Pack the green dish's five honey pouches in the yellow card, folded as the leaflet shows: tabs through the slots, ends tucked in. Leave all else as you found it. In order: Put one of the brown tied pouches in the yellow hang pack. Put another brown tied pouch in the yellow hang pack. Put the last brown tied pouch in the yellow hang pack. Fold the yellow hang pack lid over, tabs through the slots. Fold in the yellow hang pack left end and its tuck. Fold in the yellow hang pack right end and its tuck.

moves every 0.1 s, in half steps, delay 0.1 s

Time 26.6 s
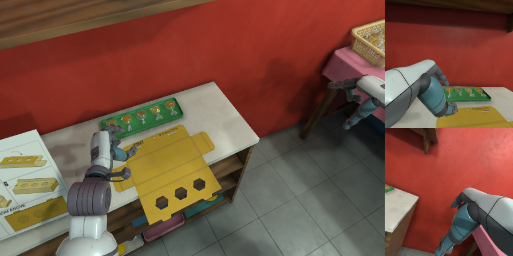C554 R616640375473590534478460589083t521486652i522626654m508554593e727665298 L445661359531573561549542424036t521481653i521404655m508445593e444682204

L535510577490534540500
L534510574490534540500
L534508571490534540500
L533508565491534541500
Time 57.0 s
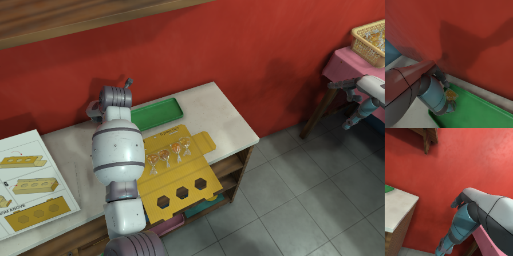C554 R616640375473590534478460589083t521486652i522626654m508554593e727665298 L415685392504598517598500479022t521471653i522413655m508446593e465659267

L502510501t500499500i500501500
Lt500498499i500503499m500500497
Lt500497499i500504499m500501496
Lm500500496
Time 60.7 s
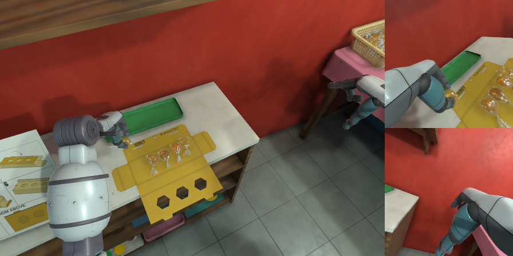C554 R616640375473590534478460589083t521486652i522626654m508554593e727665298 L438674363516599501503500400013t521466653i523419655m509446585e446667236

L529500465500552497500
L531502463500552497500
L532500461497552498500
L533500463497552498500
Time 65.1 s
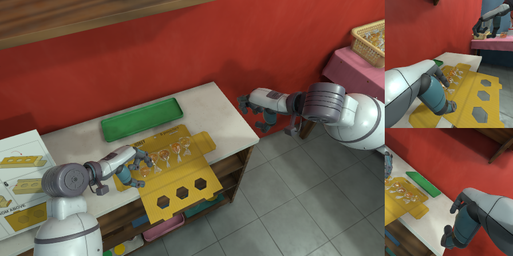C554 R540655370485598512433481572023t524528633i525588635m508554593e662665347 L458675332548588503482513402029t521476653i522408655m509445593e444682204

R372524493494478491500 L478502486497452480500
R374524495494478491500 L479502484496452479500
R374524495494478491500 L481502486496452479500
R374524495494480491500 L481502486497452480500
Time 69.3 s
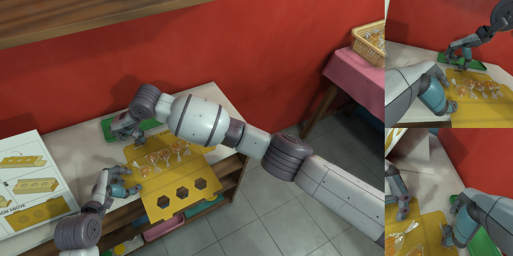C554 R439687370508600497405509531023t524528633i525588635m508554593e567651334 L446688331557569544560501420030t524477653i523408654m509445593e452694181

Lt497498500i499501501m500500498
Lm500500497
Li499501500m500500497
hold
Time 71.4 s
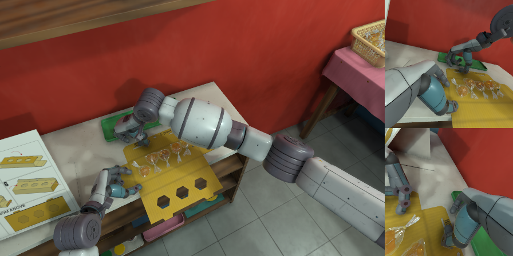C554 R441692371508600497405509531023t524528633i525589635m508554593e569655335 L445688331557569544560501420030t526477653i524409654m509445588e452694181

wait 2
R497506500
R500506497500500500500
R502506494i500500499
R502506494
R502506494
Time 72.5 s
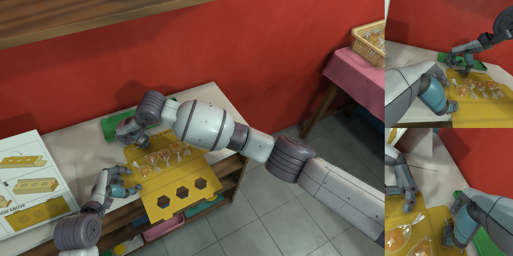C554 R443692368508600498405508531024t524528633i525591635m508554593e571657335 L445688331557569544560501420030t526477653i524409654m509445588e452694181

Ri500496499
hold
Ri500498500
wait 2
R498506499i500497499
R499504494
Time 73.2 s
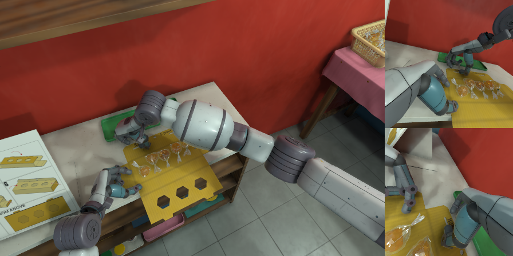C554 R442692369508600497405508531023t524528633i525589636m508554593e571657335 L445688331557569544560501420030t526477653i524409654m509445588e452694181

R499500494
R499496494i501496499
R498490496
R496484495i501494498
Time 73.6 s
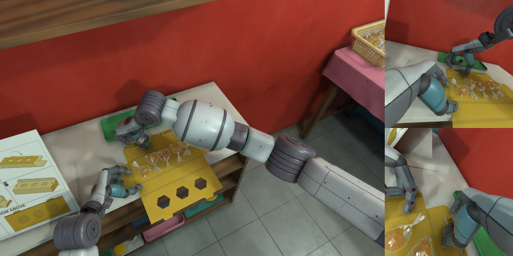C554 R443691368508600497405508532024t524528633i524591636m508554593e571657335 L445688331557569544560501420030t526478653i524409654m509445588e452694181

R498480493
R500480490i501493497
R501478488
R502478484i501492497
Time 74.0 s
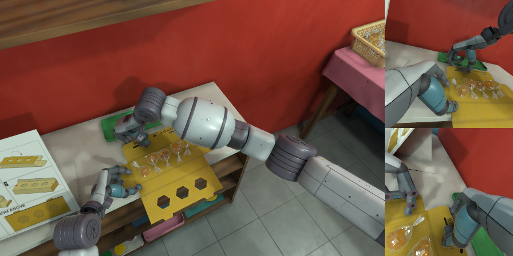C554 R443686367508600498406508532025t524528633i524592636m508554593e572655336 L445688331557569544560501420030t526478653i524409654m509445588e452694181

R503476480
R505480476i501491497
R507484475
R509488474i501492498
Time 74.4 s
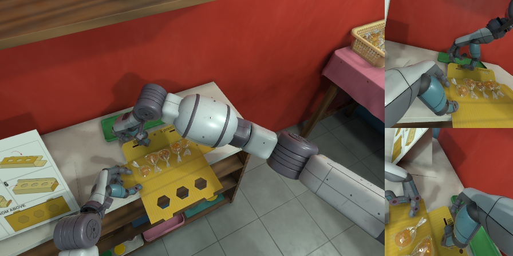C554 R444681365507600498406508532024t524528633i525589634m508554593e573654337 L445688331557569544560501420030t526478653i524409654m509445588e452694181

R511492473i501494499
R513496472i501496500
R513500472i500497501
R513502472i500498502
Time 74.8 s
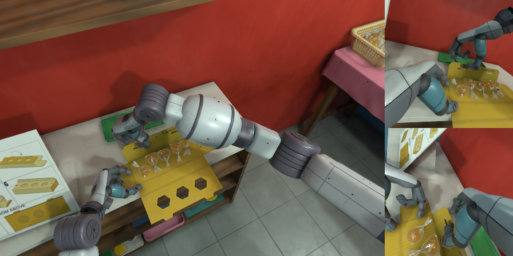C554 R447676358507600498405507531021t524528633i526585633m508554593e575656338 L445688331557569544560501420030t526477653i524409654m509445588e452694181

R513506472i500500502
R514506475i500501502e512504507
R509494484i499502502
R502480494i499503502
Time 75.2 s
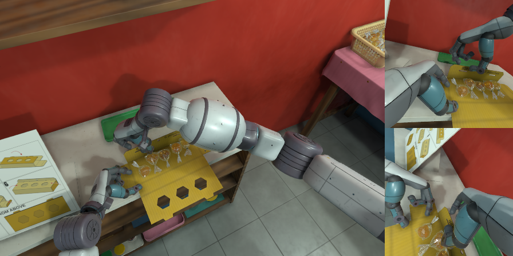C554 R450675353507600498405508531021t524528633i526584634m508554593e578657339 L445688331557569544560501420030t526477653i524409654m509445588e452694181

R497480500500500497500i499503501 L505532504
hold
hold
hold
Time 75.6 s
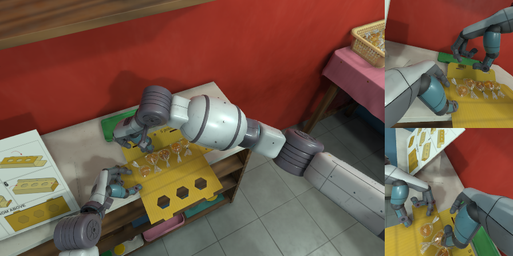C554 R451671352508600498405509531023t524528633i525588636m508554593e577655340 L445688331557569544560501420030t526477653i524409654m509445588e452694181

hold
hold
R494506505
R494508505
hold
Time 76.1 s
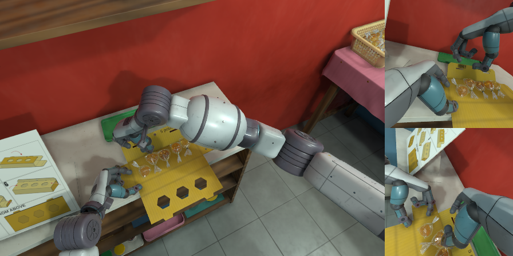C554 R450671352509600498405509531023t524528633i525588636m508554593e577655340 L445688331557569544560501420030t526477653i524409654m509445588e452694181

Ri500501499
hold
R499504502t500499500
R512506477504510511500t500496500i499504500
R532508444512520524500t499493506i498507506
R548512421517528533500t497491511i498508510 L505532504
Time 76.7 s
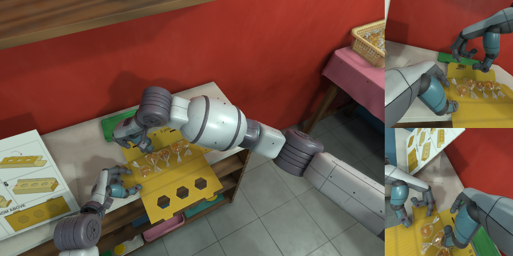C554 R451671351506600499406506533025t524527633i525590635m508554593e579657340 L445688331557569544560501420030t526478653i524409654m509445588e452694181

R550510415521530536500t497490515i497510515
R548512411519530537500t499492513i499506513
R548514411518530536500t502491508i500504507e552580471
R548514411519530534500t502494504i500505503e541576463
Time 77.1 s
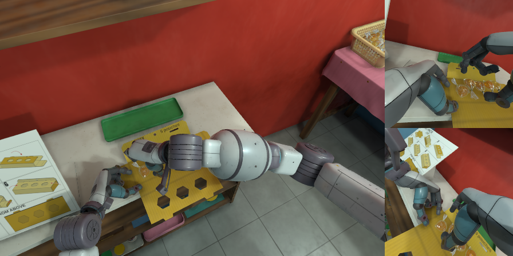C554 R460672334481597513417477551044t521514650i521603652m508554593e594675338 L445688331557569544560501420030t526477653i524409654m509445588e452694181

R546514409521532536500t502496501e527576455
R546514409521532536500e515576446
R546514409519530534500t498499500e507572440
R541516416519528534500e503564440
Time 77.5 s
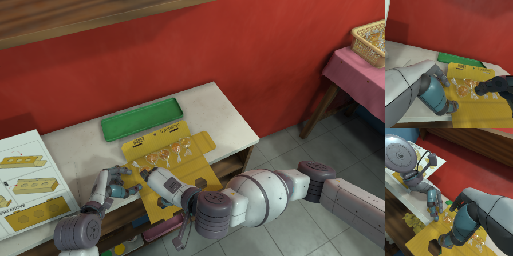C554 R470674316461586532439450562052t524508653i521608655m508554593e601691329 L445688331557569544560501420030t526477653i524409654m509445588e452694181

R536524427519526532500e501558443
R523540450518520523500e508546456
R511554476514512515500e519532472
R499556502511506508500e524516488
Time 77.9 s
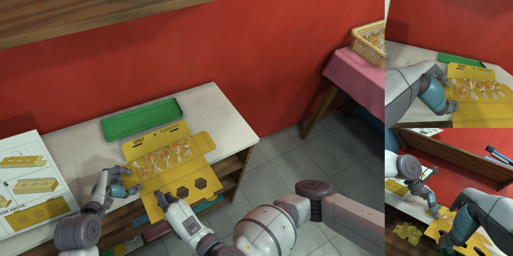C554 R478677302450571549464431563053t521508653i521608655m508554593e603703318 L445688331557569544560501420030t526477653i524409654m509445588e452694181

R490548520508502503500
R479528537504500501500
R475512546e504488515
R478494539e497484518
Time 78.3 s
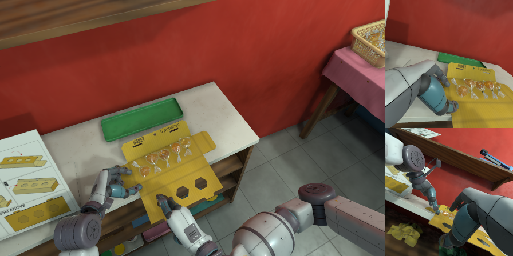C554 R477685305448566555469426559053t521508653i521608655m508554593e608705317 L445688331557569544560501420030t526477653i524409654m509445588e452694181

R488480523t500499500i500501500e490486513
R495470514498500499500t500497500i500503500e490488510
R498462519496500499500t500499500i500502500e490484513
R500456533492500497500t500497500i500504500e493478520
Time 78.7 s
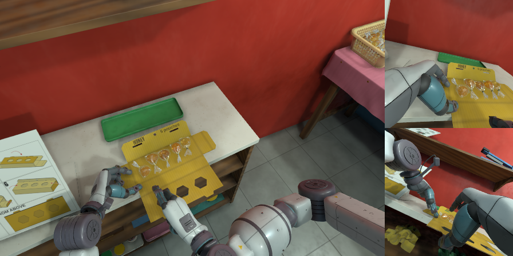C554 R474681309448566555469426559057t521504653i521609655m508554593e606702320 L445688331557569544560501420030t526477653i524409654m509445588e452694181

R503450545489500494500t499500500i500502500e493474525
R503446560488500493500t499498500i500505500e494468531
R498448569486500492500t499501500i500502500e495464534
R496456572486500492500t498497500i500505500e497464530
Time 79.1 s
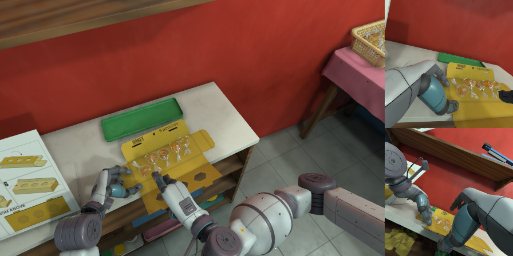C554 R475671317451571550466431564064t522499653i521613655m508554593e604697325 L445688331557569544560501420029t528477653i524409654m509445588e452694181

R495466569488500493500t499494500i500507500e499468527
R491476558491500496500t498491500i500509500e500476520
R484484548t499492499i500509499e496482515
R481492538t499493497i501507498e497486510
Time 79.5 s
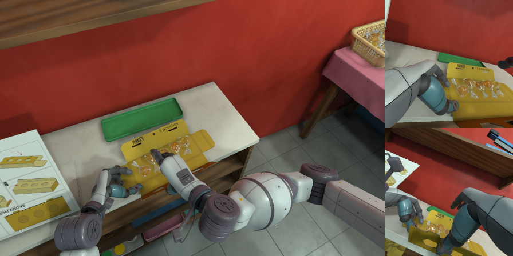C554 R474663331454577544463439570081t522487652i521624654m508554593e603690331 L445688331557569544560501420029t528477654i524409654m509445588e452694181

R483500532e498490509
R496508505i500503499e503502500
R514516468t499508503i500499500e507516490
R529530439506500502500t499512504i499495500e519530482
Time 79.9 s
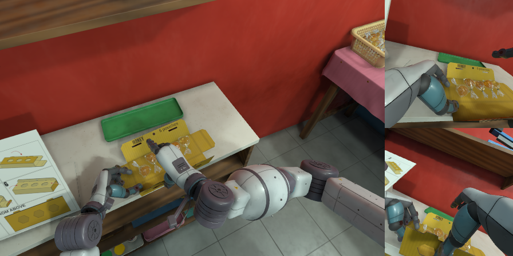C554 R473663333454578543463439570089t522481649i522626654m508554593e604690331 L445688332557569545560502420030t528478654i524409654m509445588e452694181

R535544431514500505500t500515504i499497501m500500498e531538476
R533562433517500508500i500502499m500500497e541544473
R529570442517500508500m500500496e545544471 L503532502
R519556462511500506500t500503500i500503499e532532477
